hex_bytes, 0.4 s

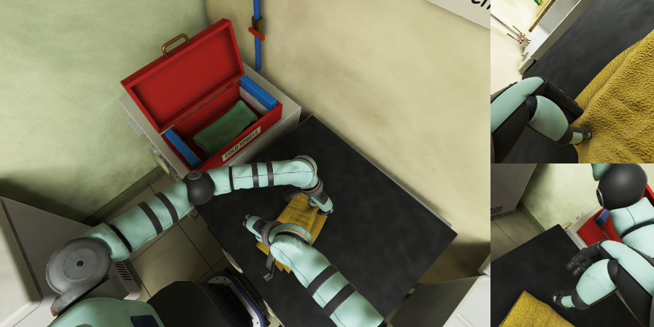R -17 728 133, 1 100 0, -71 0 71, 37, tips 13 15 105, 18 64 105, 3 64 106. L 185 822 220, 0 100 0, -82 0 57, 20, tips 12 -14 105, 18 -46 106, 4 -48 106. Base. Camera 1693, -6 90 43, 100 7 0

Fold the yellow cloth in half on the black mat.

8008008008008008008B4800800800800800800800800800800800800800800800FFF8008008008018387ED7FF85F7F9800800800
